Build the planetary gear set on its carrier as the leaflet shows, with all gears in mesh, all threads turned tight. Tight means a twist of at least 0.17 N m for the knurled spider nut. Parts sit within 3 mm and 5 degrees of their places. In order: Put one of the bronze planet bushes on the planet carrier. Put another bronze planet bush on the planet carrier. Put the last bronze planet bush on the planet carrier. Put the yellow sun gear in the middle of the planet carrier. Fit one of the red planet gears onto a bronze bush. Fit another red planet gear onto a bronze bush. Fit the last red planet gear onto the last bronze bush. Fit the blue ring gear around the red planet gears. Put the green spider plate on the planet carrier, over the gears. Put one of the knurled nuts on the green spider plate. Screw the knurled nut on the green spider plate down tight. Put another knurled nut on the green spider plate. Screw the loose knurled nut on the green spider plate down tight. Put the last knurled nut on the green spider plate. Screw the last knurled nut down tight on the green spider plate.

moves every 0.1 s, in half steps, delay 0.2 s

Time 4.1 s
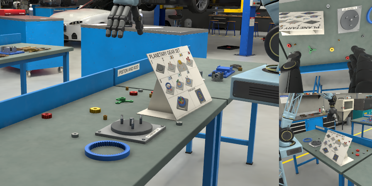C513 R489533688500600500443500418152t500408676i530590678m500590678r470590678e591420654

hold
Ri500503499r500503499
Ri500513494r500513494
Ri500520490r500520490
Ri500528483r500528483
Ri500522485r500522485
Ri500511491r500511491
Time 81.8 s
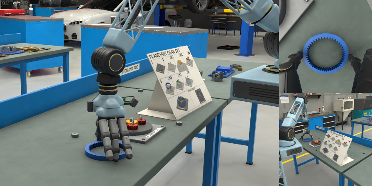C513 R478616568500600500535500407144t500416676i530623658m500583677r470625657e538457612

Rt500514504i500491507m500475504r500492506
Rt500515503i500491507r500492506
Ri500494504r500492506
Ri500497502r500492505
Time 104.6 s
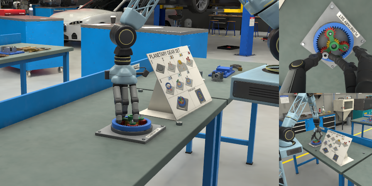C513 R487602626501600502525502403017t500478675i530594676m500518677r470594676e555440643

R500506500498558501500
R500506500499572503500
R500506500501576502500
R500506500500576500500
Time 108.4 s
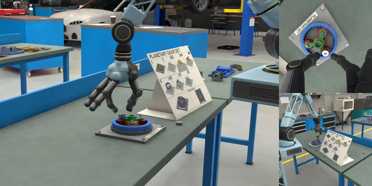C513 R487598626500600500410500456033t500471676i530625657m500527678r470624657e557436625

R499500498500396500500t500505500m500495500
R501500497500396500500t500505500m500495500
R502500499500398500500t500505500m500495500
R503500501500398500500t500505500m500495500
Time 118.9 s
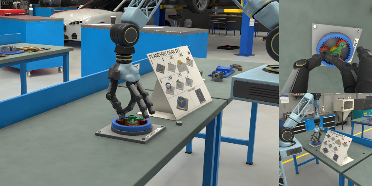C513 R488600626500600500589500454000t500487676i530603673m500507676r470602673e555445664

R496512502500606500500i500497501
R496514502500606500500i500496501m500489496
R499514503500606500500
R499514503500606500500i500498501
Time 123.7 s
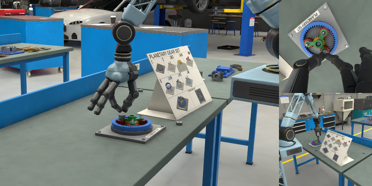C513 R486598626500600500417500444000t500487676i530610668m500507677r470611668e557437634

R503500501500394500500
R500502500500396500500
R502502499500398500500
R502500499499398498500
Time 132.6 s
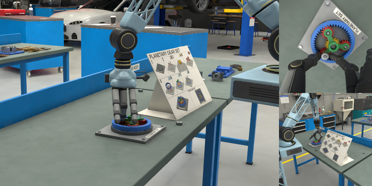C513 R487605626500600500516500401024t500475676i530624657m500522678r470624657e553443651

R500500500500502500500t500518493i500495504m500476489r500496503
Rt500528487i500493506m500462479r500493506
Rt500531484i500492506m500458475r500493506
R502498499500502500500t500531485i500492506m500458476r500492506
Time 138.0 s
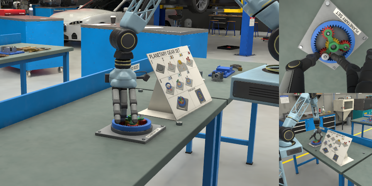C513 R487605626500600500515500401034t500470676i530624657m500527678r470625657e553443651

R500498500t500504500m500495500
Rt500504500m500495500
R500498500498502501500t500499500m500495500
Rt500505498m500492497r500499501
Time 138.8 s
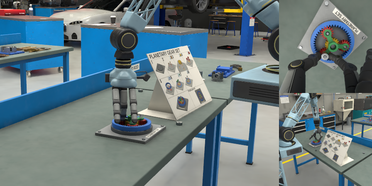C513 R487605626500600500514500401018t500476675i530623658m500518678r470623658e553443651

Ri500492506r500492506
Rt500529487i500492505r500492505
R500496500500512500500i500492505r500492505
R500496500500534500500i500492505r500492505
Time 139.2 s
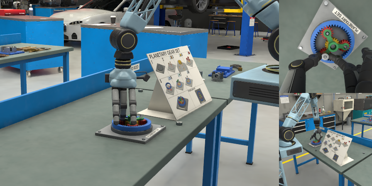C513 R487605626500600500513500401016t500478675i530613666m500517677r470613666e553443651

R500498500500552500500t500528487i500492505r500492505
R500496500500560500500i500492505r500492505
R500496500500562500500i500493503r500492504
R500498500500564500500
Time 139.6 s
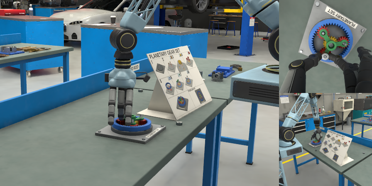C513 R487605626500600500491500400016t500478675i530604672m500517677r470604672e553443648

R500498500500564500500
R500498500500566500500i500498501r500498501
R500498500500552500500
R505498497502526499500
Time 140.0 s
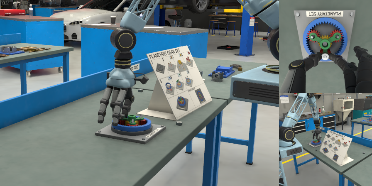C513 R487605626500600499448499415017t500478675i530597675m500518677r470596676e553441642

hold
hold
R508498494499520498500
R508498494499536498500
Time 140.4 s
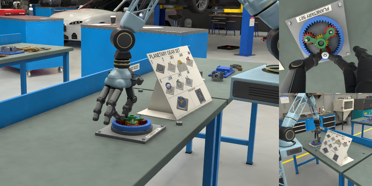C513 R486605627500600500429500429015t500478675i530595676m500516677r470595676e553441639

R508498494500526500500
R507498492500510500500
hold
hold
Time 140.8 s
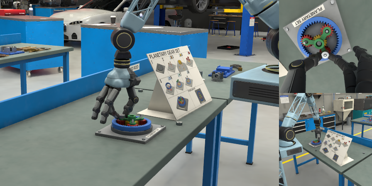C513 R486605627499600500419499442015t500478675i530595676m500517677r470595676e553441637

R507498492499512498500
R507498492499522498500
R507498492499518498500
hold
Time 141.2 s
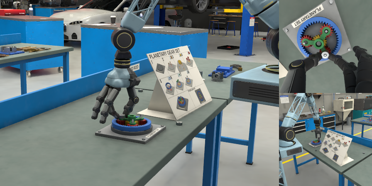C513 R486605628499600500417499445015t500478675i530595676m500517677r470595676e553441636

hold
Rt500522491m500469484
R506496490t500508497m500489496
Rt500499500m500500501
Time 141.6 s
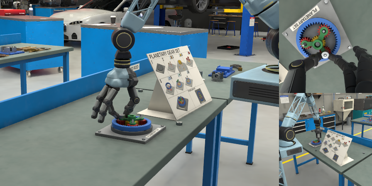C513 R486605628500600499413499451015t500478675i530595676m500517677r470595676e553440635

R506496490502500499500m500501500
R504498494
R501500497500492500500t500500499m500500499
R500502500500454500500t500498499m500501499
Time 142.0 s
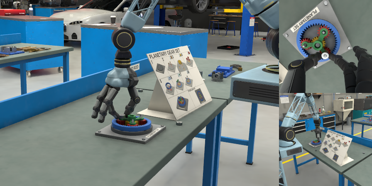C513 R486604627500600500413500452020t500475676i530595676m500519678r470595676e553440635

R502502499500414500500t500494500i500510495m500508500r500510495
R501502502500396500500t500493500i500519490m500509500r500517491
R501502502500392500500i500522486r500517490e498510548
R502500499500392500500t500498500m500502500r500515490
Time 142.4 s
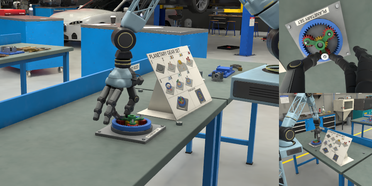C513 R487604626500600500433500426025t500473675i530597675m500521677r470597676e553441639

R501500497500400500500t500501500i500510492r500512491
R500500500500438500500t500502500i500511491r500511491
R501500502500478500500
Ri500505496
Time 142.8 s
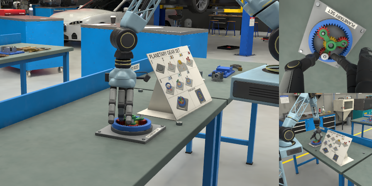C513 R487604626500600500506500400036t500468675i530615665m500528678r470617663e553443650

R500500500
Rr500501499
Rt500504500i500501499m500496500
hold
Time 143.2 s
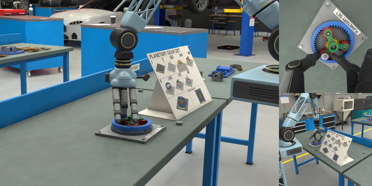C513 R487604626500600500516500401034t500470675i530624658m500527678r470624657e553443651

R500500500500502500500t500504500m500496500
Rt500504500m500496500
R500500500500502500500t500504500m500496500
Rt500504500m500496500
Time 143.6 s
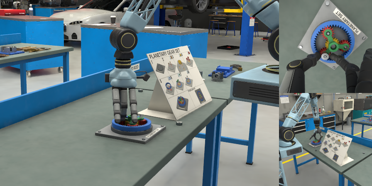C513 R487605626500600500515500401027t500473675i530623659m500524678r470625657e553443651

Rt500499500m500496500
R502500499500502500500t500504499i500501499m500493498r500499501
Rt500516494i500498501m500476490r500494505
Rt500527488i500495504m500463480r500493506
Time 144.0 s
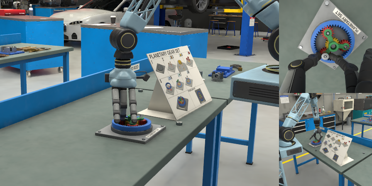C513 R487605626500600500514500401022t500476676i530623659m500521678r470625657e553443651

R500498500t500529487i500492506m500460477r500492506
R500498500500502500500t500529487i500494505m500459477r500492506
Ri500496503r500492506
R502498499500506500500i500498501r500492505
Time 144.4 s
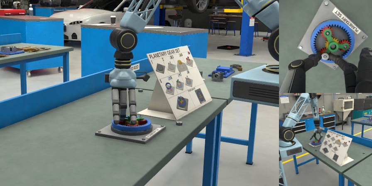C513 R487605626500600500514500401017t500477675i530614666m500518677r470618662e553443651

R502498499500524500500r500492505
R502498499500544500500i500498501r500492505
R503498501500558500500i500496503r500492505
R504498500502564499500i500495503r500492505
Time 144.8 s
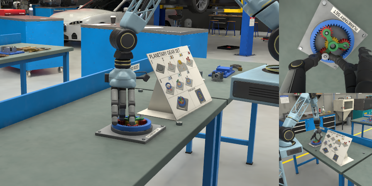C513 R487605626500600499506500400017t500478675i530608670m500518677r470608669e553443650

R506498499502564499500
R506498499500564500500i500500499r500496502
R504498500500564500500i500499500
R503498501500560500500i500497501
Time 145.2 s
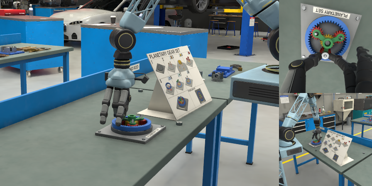C513 R486605626500600500463500407016t500478675i530603673m500517677r470599675e553442643

R500498500500540500500i500494503r500499500
hold
Ri500495502r500498500
hold
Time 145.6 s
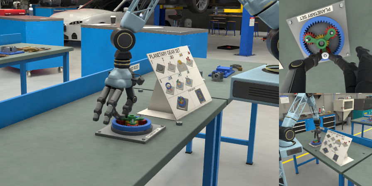C513 R486605627500600500430500428015t500478675i530601674m500517677r470597676e553441638

R506498495499504498500i500497501
R506498495499516498500
R506498495500530500500
R506498495500536500500
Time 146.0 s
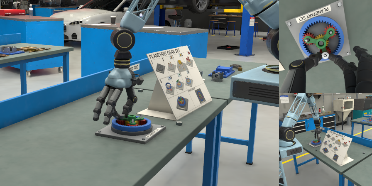C513 R486605627500600499428499431015t500479675i530595676m500517677r470595676e553441638

R505498493499536498500
R504498491499524498500
R506498490
hold
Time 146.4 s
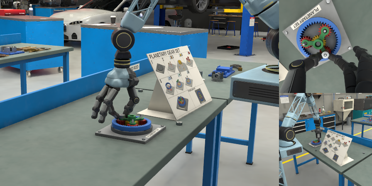C513 R486605628500600499413500450015t500479675i530595676m500517677r470595676e553441636

hold
Rt500514495m500479491
R506496490t500499500m500499500
Rm500501500
hold
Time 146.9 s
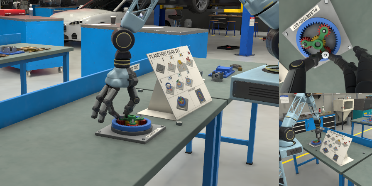C513 R486605628500600500413499451015t500478675i530595676m500517677r470595676e553440635

R502498495t500500499m500499499
R499498498502494499500i500502499m500500499r500502499
R500500500500456500500t500496499i500504498m500504499r500504498
R500502500500414500500t500494500i500515492m500508500r500516492
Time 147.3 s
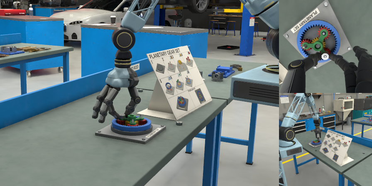C513 R487604626500600499412500452021t500476676i530595676m500520678r470595676e553440634

R499502503500394500500t500493500i500520488r500520489
R500502500500392500500t500496501i500519488m500504501r500516490
R502500499500392500500t500500501i500515489r500514490
R503500501500400500500i500509493r500510492
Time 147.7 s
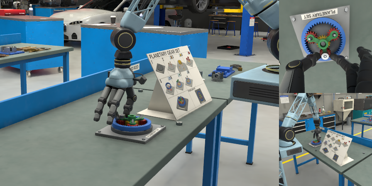C513 R487604626500600500449500414032t500470675i530608669m500526677r470609669e553441642

R500500500500438500500i500506495r500507494
R500500500500478500500t500501500
Rr500505496
Rr500505496
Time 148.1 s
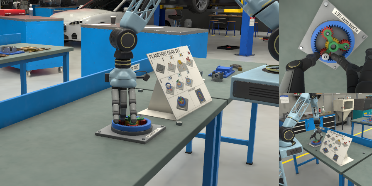C513 R487605626500600500515500401034t500470676i530623658m500527678r470621660e553443651

hold
hold
R500500500t500504500m500497500
R500502500t500506500m500495500
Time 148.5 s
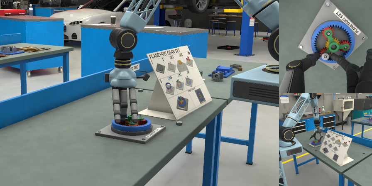C513 R487604626500600500516500401034t500470676i530624657m500527678r470624658e553443652

hold
R500500500500502500500t500505500m500495500
Rt500505500m500496500
Rt500501500m500495500
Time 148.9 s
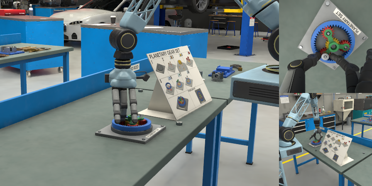C513 R487605626500600500516500401026t500475676i530624657m500523678r470625657e553444652

Rt500502499m500499499
R502498499500502500500t500512495i500497503m500483493r500497502
Rt500523490i500493506m500468484r500494505
R500498500500502500500t500531485m500458476r500493506
Rt500530486i500492506m500460477r500492506
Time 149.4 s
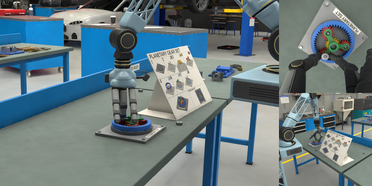C513 R487605626500600500514500401020t500477676i530624657m500520677r470624658e553444651

R500498500500502500500i500492506m500459477r500492506
Ri500492506r500492506
R502496499500506500500i500492505r500492505
R502496499500526500500i500492505r500492505
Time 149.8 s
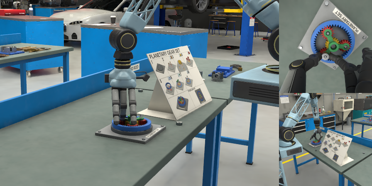C513 R487605626500600500514500401017t500478675i530615665m500519677r470615665e553444651

R500496500500546500500i500493504r500492505
R502496499500556500500i500492504r500492505
R504498498500562500500r500492504
R506498499500564500500i500494503m500461478r500495502
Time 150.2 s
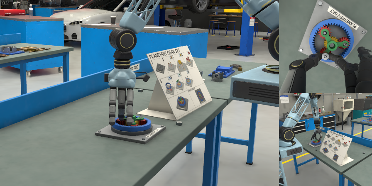C513 R486605626500600500496500400017t500478675i530605671m500518677r470605671e553443649

R507498496500566500500i500494503r500497501
R507498496500566500500r500497501
R504498498500560500500
R504498498501538497500
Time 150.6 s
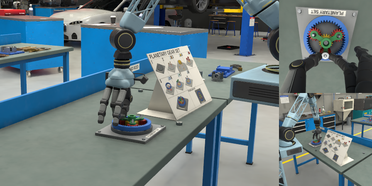C513 R486605627500600499452499412016t500478675i530597675m500518677r470598675e553442643

hold
R507498492500504500500
hold
hold
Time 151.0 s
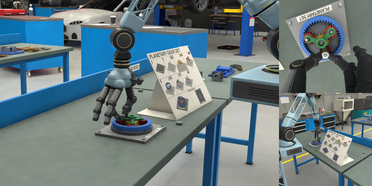C513 R486605627500600500430500429014t500479675i530595676m500517677r470595676e553441639

R507498492499514498500
R507498492499530498500
R507498492499538498500e500496469
R506498490500536500500e501496468
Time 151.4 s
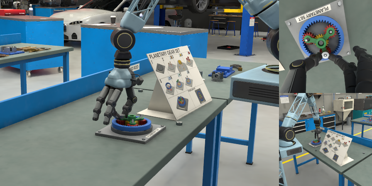C513 R486605627499600500426499432014t500480675i530595676m500517676r470595676e553441639

R507498487502522499500
R507498487499510498500
R507498487499504498500
hold
